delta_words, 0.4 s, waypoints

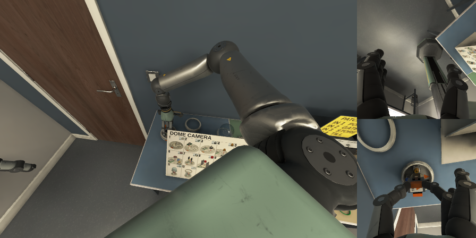R -49 639 460, 12 99 -2, -22 1 -98, 21, tips 0 -21 144, 23 82 144, 0 18 146, -23 78 145. L -426 292 48, 0 100 0, 86 0 52, 126, tips 0 76 145, 23 -74 147, 0 -74 147, -23 -74 147. Base. Camera 758, 0 78 62, 100 0 0

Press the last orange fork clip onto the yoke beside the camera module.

R right 4 down 15 near 2 ccw 1 close 15t500512496i500500500m500482493r500500500 L right 0 B500500500
